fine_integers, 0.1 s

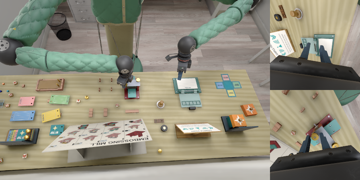R 605 47 907, 0 0 -100, -88 47 0, 32. L 585 379 954, 30 8 -95, -91 32 -26, 32. Base. Camera 1026 57 1722, -42 5 -91, 5 100 4
60462,4741,90718,16142,-26910,53,3235,58500,37945,95418,-16696,23015,-1693,3233,0,0,0

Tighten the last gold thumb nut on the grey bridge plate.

60481,4735,90669,16017,-26968,57,2035,58495,37938,95430,-16696,23016,-1692,3233,-4,2,3
